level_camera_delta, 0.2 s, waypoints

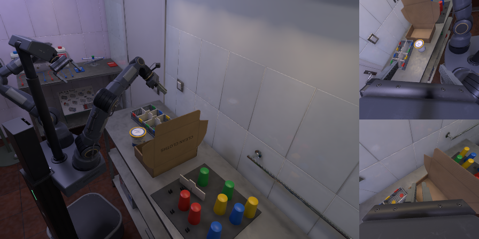R -55 630 1206, 70 72 2, 4 0 -100, 14. L -638 612 1324, 74 66 -16, -52 40 -76, 110. Base. Camera 1982, 3 57 82, 100 -6 0

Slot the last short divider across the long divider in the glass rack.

R500500501500500500500 L500500500500500500500 B482450501
